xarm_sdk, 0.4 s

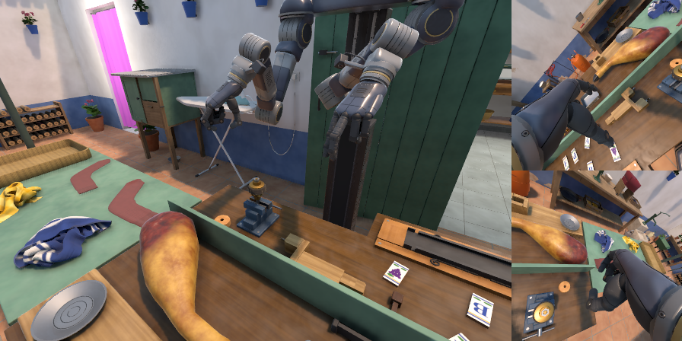R 524 -197 340, 0 0 -100, 84 -55 0, 23, tips 17 20 107, 17 73 108, 6 43 75, -10 40 66, -22 39 59. L 476 139 346, 0 0 -100, -98 21 0, 96, tips 15 12 123, 24 -105 124, 6 -106 125, -10 -40 66, -21 -39 59. Base. Camera 996 284 555, -70 -55 -46, -60 80 -4
right.set_servo_cartesian([524.1, -197.2, 340.4, -179.8, -0.2, 56.9])
right.set_gripper_position(202)
right.move_thumb(16.7, 20.3, 107.4)
right.move_index(16.5, 73.2, 107.8)
right.move_middle(5.8, 43.2, 74.6)
right.move_ring(-9.8, 39.8, 65.9)
right.move_little(-21.7, 38.8, 59.2)
left.set_servo_cartesian([475.9, 138.6, 346.0, -179.8, 0.0, -102.0])
left.set_gripper_position(850)
left.move_thumb(15.1, 12.3, 123.0)
left.move_index(24.0, -105.4, 124.3)
left.move_middle(5.9, -106.2, 125.3)
left.move_ring(-9.8, -39.6, 66.3)
left.move_little(-21.0, -38.8, 59.4)
base.move(0.0, 0.0, 0.0)

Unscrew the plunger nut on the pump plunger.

right.set_servo_cartesian([507.5, -173.0, 297.2, -179.9, -0.1, 38.9])
right.set_gripper_position(157)
right.move_thumb(16.7, 23.9, 106.2)
right.move_index(16.6, 68.9, 107.9)
right.move_middle(5.8, 44.2, 74.7)
right.move_ring(-9.7, 40.4, 66.5)
right.move_little(-21.5, 38.8, 59.2)
left.set_servo_cartesian([427.5, 124.0, 260.5, -179.9, 0.2, -108.0])
left.move_thumb(15.1, 12.0, 123.1)
left.move_index(23.6, -105.5, 124.3)
left.move_middle(5.5, -106.2, 125.3)
left.move_ring(-9.9, -39.7, 66.0)
left.move_little(-21.3, -39.2, 59.7)
